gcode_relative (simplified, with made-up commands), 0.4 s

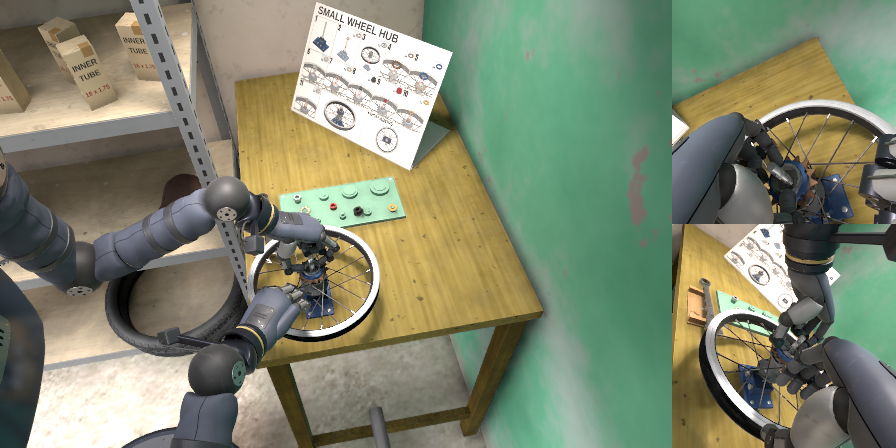R 404 165 115, 18 29 -94, 50 80 34, 40, tips 15 20 124, 21 75 125, 4 74 126, -12 75 122, -27 77 109. L 475 262 105, 5 -18 -98, -99 -16 -2, 14, tips 17 -26 107, 17 -67 108, 6 -44 66, -10 -40 59, -21 -40 54. Base. Camera 475 -289 897, 6 63 -77, 98 -17 -6

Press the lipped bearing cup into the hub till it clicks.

T1 G91 G1 X0.0 Y0.0 Z0.0 A0.0 B0.0 C0.0 S40.3
T2 G91 G1 X0.5 Y0.0 Z2.6 A0.0 B0.0 C0.0 S0.0
T2 M100 (middle) 0.0 -1.0 -2.5
T2 M100 (ring) -0.4 -0.8 -1.0
T2 M100 (little) -0.7 -1.9 -3.2
